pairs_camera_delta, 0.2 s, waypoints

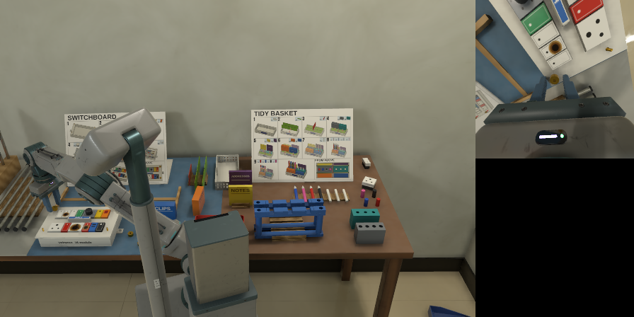R -678 173 1601, 3 84 54, -45 49 -75, 32. Base. Camera 1064, -2 -84 -54

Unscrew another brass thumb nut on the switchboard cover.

position x=+0 y=+3 z=+2 rotation rx=-0.1 ry=-2.5 rz=-1.6 grip=-32 | base forward=+0 left=+0 turn_left=+0.0
